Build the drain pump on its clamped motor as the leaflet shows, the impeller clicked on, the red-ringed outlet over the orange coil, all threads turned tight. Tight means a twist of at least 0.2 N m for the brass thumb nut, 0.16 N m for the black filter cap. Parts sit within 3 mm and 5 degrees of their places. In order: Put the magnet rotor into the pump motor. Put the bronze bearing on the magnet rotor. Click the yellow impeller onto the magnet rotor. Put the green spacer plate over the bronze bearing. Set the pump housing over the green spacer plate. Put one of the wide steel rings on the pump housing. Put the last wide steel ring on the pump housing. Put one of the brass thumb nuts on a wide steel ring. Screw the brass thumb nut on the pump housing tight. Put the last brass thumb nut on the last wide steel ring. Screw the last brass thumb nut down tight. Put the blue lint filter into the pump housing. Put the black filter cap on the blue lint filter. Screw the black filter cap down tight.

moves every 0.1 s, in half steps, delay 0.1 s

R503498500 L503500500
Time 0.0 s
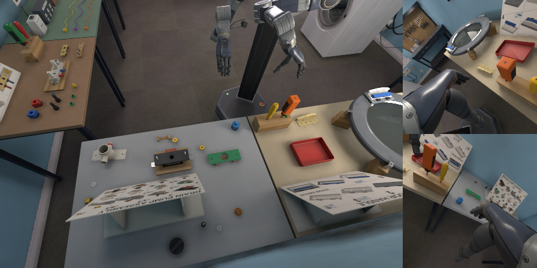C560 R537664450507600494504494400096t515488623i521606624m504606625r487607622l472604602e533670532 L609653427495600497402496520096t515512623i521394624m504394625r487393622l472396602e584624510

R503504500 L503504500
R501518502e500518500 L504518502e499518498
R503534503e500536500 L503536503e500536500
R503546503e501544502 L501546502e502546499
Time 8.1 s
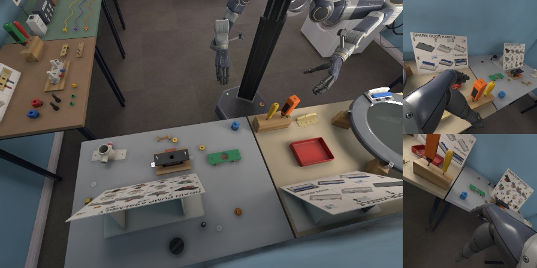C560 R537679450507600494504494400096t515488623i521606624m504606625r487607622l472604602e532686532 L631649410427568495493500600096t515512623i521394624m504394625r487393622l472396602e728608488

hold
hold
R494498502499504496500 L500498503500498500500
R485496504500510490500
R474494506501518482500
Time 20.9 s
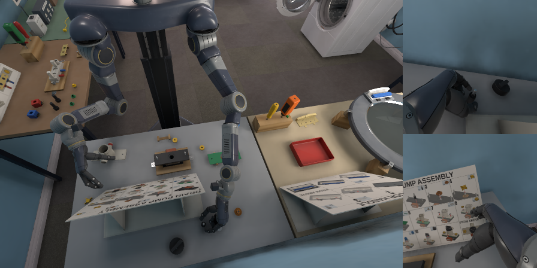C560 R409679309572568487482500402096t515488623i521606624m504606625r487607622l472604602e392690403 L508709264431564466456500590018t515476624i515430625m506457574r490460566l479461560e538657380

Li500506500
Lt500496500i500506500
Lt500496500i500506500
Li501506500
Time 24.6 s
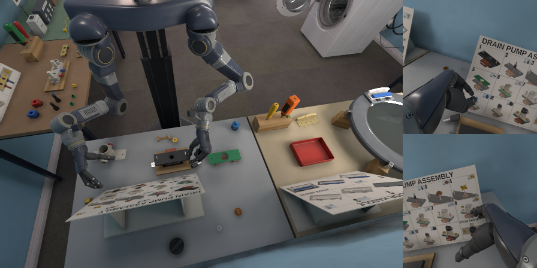C560 R408679309572568487482500402096t515488623i521606624m504606625r487607622l472604602e392690403 L492680323441564451436500577000t515464624i516445625m506457572r490460563l479461558e556669425

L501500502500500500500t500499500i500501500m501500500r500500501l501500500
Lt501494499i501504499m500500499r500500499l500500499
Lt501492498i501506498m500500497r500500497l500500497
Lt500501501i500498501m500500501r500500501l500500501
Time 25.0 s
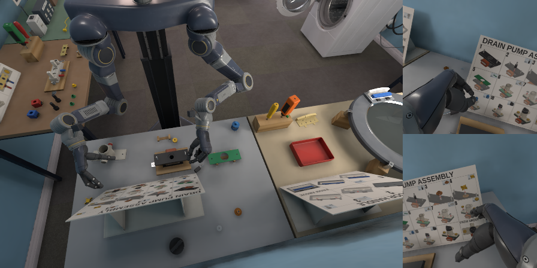C560 R409679309572568487482500402096t515488623i521606624m504606625r487607622l472604602e392690403 L492680322441564451436500577000t515462624i517446625m506456574r490460565l479461559e556669425

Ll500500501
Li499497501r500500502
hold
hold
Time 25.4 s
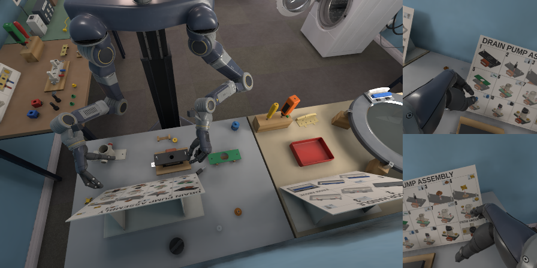C560 R409679309572568487482500402096t515488623i521606624m504606625r487607622l472604602e392690403 L492680322441564452436500577000t515462625i516445626m506457574r490460566l479461559e556669425

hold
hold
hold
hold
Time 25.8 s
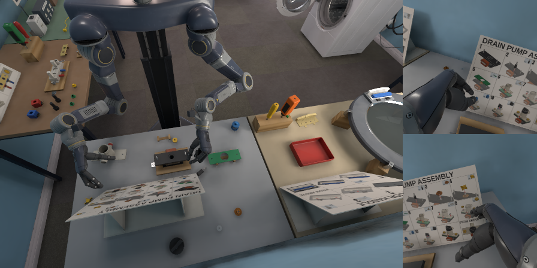C560 R409679309572568487482500402096t515488623i521606624m504606625r487607622l472604602e392690403 L492680322441564452436500577000t515463625i516444626m506456575r490460566l478461559e556669425

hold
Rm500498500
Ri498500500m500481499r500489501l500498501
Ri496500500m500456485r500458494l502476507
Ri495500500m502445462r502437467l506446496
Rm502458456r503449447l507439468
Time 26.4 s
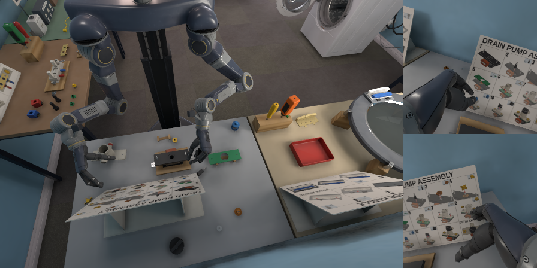C560 R409679309572568487482500402092t515488623i519606624m504584623r487590622l472598605e392690403 L492680322441564452436500577000t515463625i516444626m506456575r490460566l478461559e556669425

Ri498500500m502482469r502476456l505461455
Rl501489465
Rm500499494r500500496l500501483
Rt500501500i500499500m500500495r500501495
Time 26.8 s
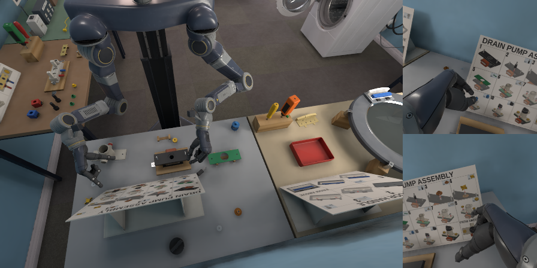C560 R409679309572568487482500402072t515488623i516605624m506544579r490539570l478539564e392690403 L492680322441564452436500577000t515463625i516444626m506456575r490460566l478461559e556669425

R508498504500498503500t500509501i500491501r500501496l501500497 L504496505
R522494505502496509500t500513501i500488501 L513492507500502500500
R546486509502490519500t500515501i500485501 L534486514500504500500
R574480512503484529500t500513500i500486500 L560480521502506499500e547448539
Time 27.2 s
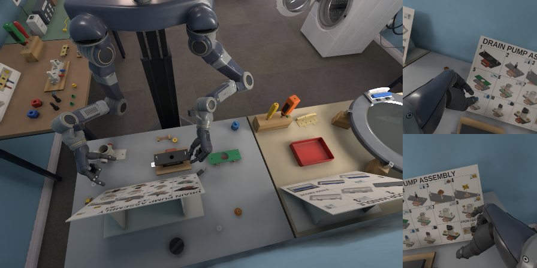C560 R411679309570570488483500401060t515496624i516597625m506544574r490540566l479539560e392690402 L494679323440564452437500578000t515463625i516444626m506456575r490460566l478461559e557668426

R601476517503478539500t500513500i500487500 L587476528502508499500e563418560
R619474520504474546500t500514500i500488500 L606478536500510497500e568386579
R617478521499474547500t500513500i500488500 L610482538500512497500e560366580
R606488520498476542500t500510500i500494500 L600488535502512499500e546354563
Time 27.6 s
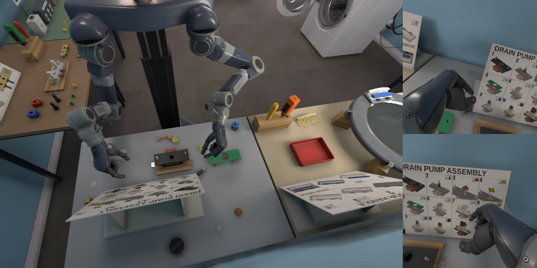C560 R431675313549587500499500400035t515512624i516580625m506544574r490540566l479539560e389687390 L511675329439566456441500581000t515463625i516444626m506456575r490460566l478461559e569651439

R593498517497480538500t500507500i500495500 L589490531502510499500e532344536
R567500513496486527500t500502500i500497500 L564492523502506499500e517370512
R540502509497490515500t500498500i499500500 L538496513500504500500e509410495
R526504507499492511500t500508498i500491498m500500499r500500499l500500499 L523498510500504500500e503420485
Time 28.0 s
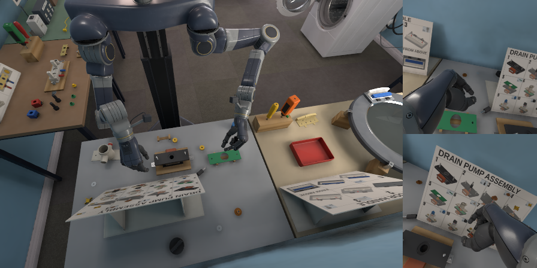C560 R450674316522597503514500401021t515522624i516572625m506544574r490540566l479539560e392681374 L531673335437567461447500585000t515463625i516444626m506456575r490460566l478461559e576620448

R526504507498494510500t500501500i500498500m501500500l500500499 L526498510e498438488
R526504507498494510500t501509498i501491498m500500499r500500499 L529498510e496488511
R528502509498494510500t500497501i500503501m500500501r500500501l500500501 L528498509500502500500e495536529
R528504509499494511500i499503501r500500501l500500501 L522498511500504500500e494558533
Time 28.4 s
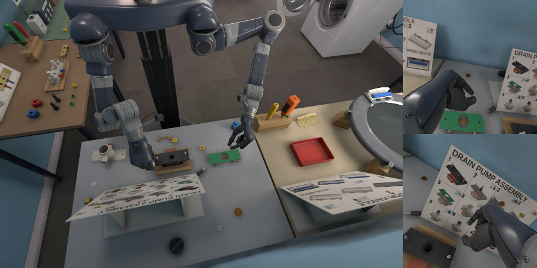C560 R456675318514599502519500402015t515526624i516567625m507543574r490540566l479539559e394678370 L537673337437567462448500586000t515463625i516444626m506456575r490460566l478461559e576609448

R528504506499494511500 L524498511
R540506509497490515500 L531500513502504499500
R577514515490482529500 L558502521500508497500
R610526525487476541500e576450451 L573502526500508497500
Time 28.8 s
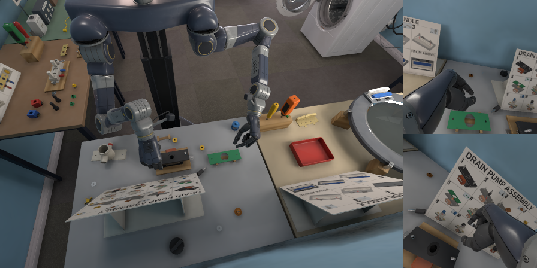C560 R463676319504600501524500403019t515523624i515570626m506543574r490540567l478539560e399676365 L543673339436567464451500587000t515463625i516444626m506456575r490460566l478461559e574621456

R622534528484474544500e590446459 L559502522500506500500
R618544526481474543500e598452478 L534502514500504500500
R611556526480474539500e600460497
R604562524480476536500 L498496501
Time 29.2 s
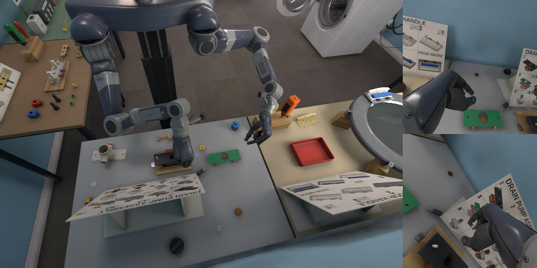C560 R490685324469594485544501410019t515523624i515570626m506543574r490540567l478539560e423663357 L557674343434568467455500589000t515463625i516444626m506456575r490460566l478461559e570633462

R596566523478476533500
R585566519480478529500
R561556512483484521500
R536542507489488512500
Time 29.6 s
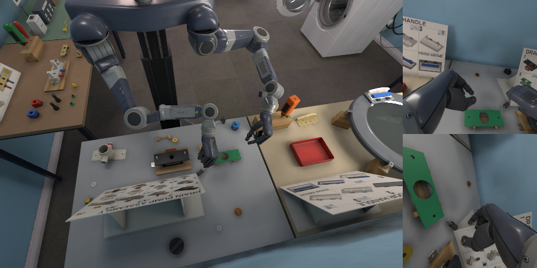C560 R508697327452582468557501418019t515523624i515570626m506543574r490540567l478539560e439658362 L556674343435568467455500589000t515463625i516444626m506456575r490460566l478461559e570633461

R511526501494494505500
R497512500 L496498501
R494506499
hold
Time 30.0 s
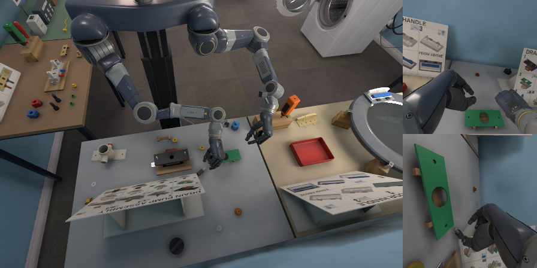C560 R513704327448576461560500420019t515523624i515570626m506543574r490540567l478539560e444657366 L556674343435568467455500589000t515463625i516444626m506456575r490460566l478461559e570633461

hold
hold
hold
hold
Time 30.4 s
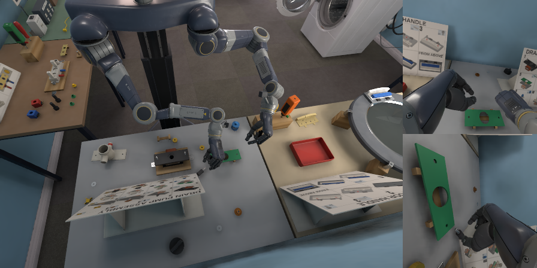C560 R513704327449577461561500420019t515523624i515570626m506543574r490540567l478539560e444657366 L556674343435568467455500589000t515463625i516444626m506456575r490460566l478461559e570633461

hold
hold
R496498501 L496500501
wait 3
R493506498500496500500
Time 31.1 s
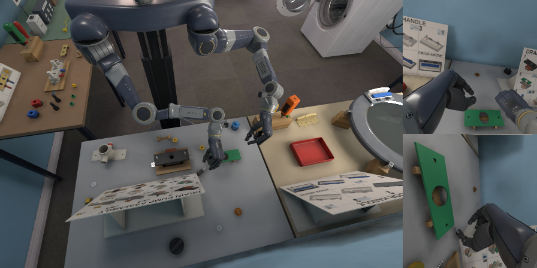C560 R512704327449577461561500420019t515523624i515570626m506543574r490540567l478539560e444657366 L556674343435568467455500589000t515463625i516444626m506456575r490460566l478461559e570633461

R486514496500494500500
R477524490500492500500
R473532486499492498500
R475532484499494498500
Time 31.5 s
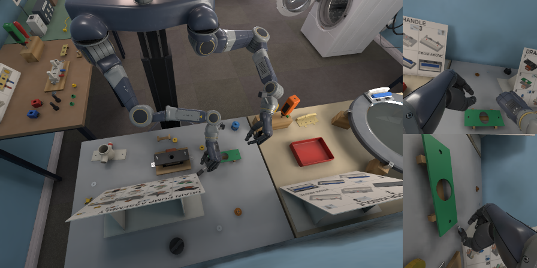C560 R509708325451577459564500424019t515523624i515570626m506543574r490540567l478539560e440660365 L556674343435568467455500589000t515463625i516444626m506456575r490460566l478461559e570633461

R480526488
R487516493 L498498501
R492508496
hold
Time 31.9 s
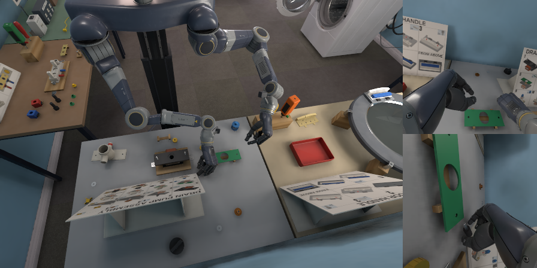C560 R506713323452577457566500425019t515523624i515570626m506543574r490540567l478539560e435663364 L556674343435568467455500589000t515463625i516444626m506456575r490460566l478461559e570633461

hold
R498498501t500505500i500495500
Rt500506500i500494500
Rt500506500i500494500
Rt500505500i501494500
